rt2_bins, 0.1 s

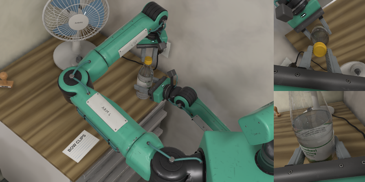R 624 286 959, 58 78 -25, 80 -60 -1, 58. L 620 275 1105, 0 0 -100, -14 99 0, 30. Camera -458 428 2150, 65 -8 -75, -2 -100 8

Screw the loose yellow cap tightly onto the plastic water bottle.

0 128 128 128 128 128 128 128 128 128 128 128 128 128 118
